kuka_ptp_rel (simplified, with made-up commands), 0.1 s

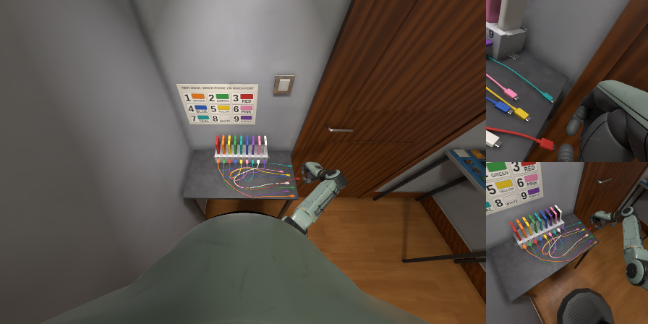R joints 46 25 68 36 -71 -49, 597 -347 802, 7 14 -99, 100 0 7, 6, tips 22 39 128, 24 74 130, 8 53 89, -13 48 79. Torso joints 674. Base. Camera 102 1 1644, 58 1 -82, 2 -100 0

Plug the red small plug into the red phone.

PTP_REL {A1 -0.50, A2 -1.57, A3 2.44, A4 -0.65, A5 1.34, A6 -1.17}
GRIP(7.1)
